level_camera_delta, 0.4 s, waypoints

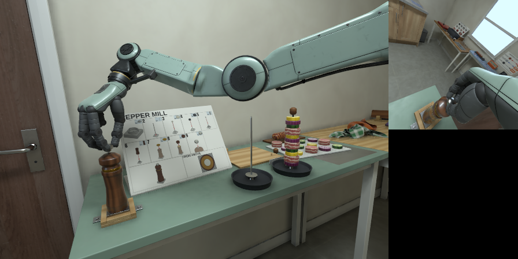R -236 115 485, 0 100 -1, -59 0 -80, 13, tips 19 39 148, 32 69 150, 7 73 149, -13 50 69. Base. Camera 325, -1 19 98, 100 6 0

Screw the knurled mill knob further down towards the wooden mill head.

R500504500500500500487t504532487i496484494m500485493r500501498 B500500500
